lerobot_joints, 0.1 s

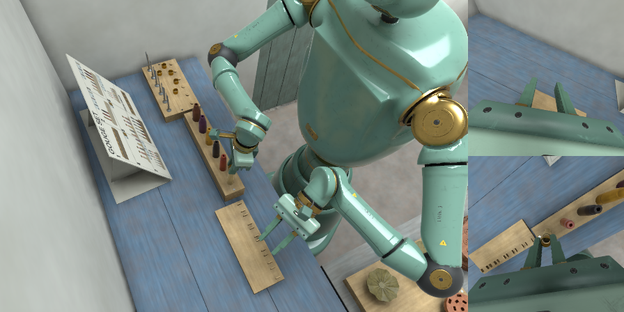R joints 62 13 -77 105 93 -130 -31, 409 -17 908, 19 -6 -98, -35 -94 -1, 18. L joints 45 55 -72 138 37 -113 -54, 438 246 964, 78 19 -60, 25 -97 1, 36. Torso joints 361. Base. Camera 688 425 1814, -28 -45 -85, -89 45 6
{"right_j1.pos": 61.6, "right_j2.pos": 13.3, "right_j3.pos": -77.4, "right_j4.pos": 104.8, "right_j5.pos": 93.5, "right_j6.pos": -130.0, "right_j7.pos": -30.6, "right_grip.pos": 16, "left_j1.pos": 44.7, "left_j2.pos": 55.3, "left_j3.pos": -71.9, "left_j4.pos": 138.2, "left_j5.pos": 36.7, "left_j6.pos": -113.3, "left_j7.pos": -54.1, "left_grip.pos": 33, "t1.pos": 361.4, "forward.pos": 0.0, "left.pos": 0.0, "turn_left.pos": 0.0}

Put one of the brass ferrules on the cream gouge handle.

{"right_j1.pos": 61.3, "right_j2.pos": 13.3, "right_j3.pos": -77.4, "right_j4.pos": 104.6, "right_j5.pos": 92.9, "right_j6.pos": -129.7, "right_j7.pos": -31.0, "right_grip.pos": 0, "left_j1.pos": 44.7, "left_j2.pos": 55.3, "left_j3.pos": -71.9, "left_j4.pos": 138.2, "left_j5.pos": 36.7, "left_j6.pos": -113.3, "left_j7.pos": -54.1, "left_grip.pos": 33, "t1.pos": 361.4, "forward.pos": 0.1, "left.pos": 0.1, "turn_left.pos": 0.0}
